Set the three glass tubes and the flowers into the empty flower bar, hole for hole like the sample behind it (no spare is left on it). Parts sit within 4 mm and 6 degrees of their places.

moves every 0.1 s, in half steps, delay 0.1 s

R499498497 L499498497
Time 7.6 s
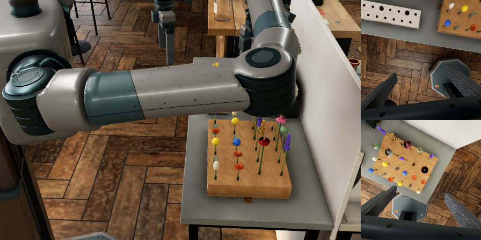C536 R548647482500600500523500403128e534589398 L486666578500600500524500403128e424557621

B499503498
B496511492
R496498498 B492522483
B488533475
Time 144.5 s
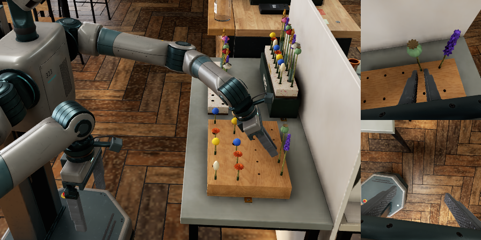C536 R442692420500600500483500401128e376646371 L575714496555584496493500400017e498665575

L527544500
L520532501
L510518503
hold
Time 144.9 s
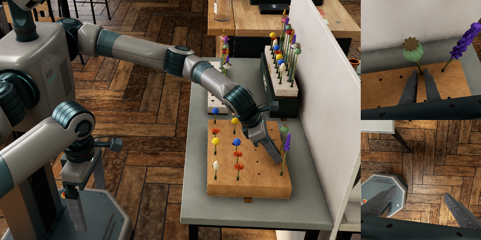C536 R442692420500600500483500401128e377646371 L579721496554584496493500400017e497668572

L501500503
hold
L499498502500500500490
hold
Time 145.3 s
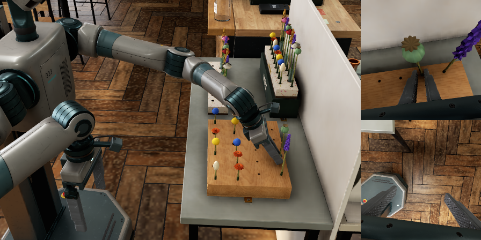C536 R442692420500600500483500401128e377646371 L580722497555584496493500400017e497669571

hold
hold
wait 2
L498470504
L498442504
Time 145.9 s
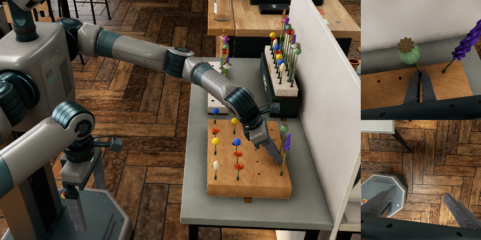C536 R442692420500600500483500401128e377646371 L580722496555584496493500400006e497669571

L497402505e506444496
L495380511e508430502
L484380532
L474394563
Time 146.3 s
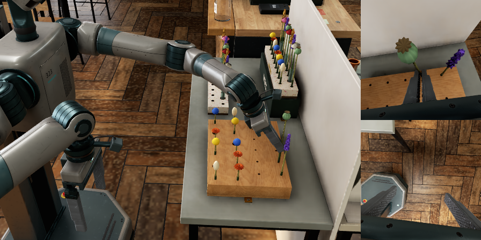C536 R442692420500600500483500401128e377646371 L580708497555584496493500400006e498662572

L458422604
L446446636
L436468658501500503500e506504668
L433484668e495506678
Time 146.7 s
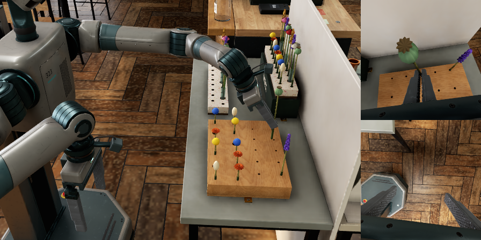C536 R442692420500600500483500401128e377646371 L574696513555583496493500400006e501657588

L431494671
L430502673
L430506673500500504500
L430510673
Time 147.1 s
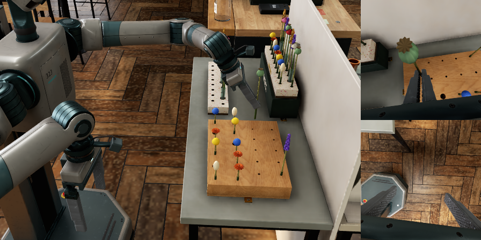C536 R442692420500600500483500401128e376647371 L564694539555584496493500400006e499658616

L430518673e438518663
L430524670e427516658
L429530666501500503500e416516653
L430538660e407514648
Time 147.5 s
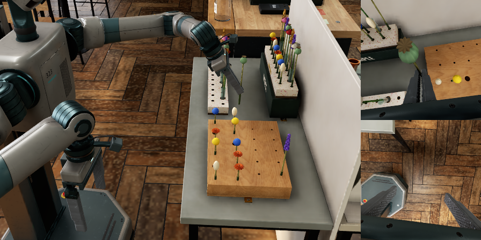C536 R442692420500600500483500401128e376647371 L553697566554584496493500400006e490661643

L440548640e409520627
L452554612e420522599
L469556572e446522560
L482554536
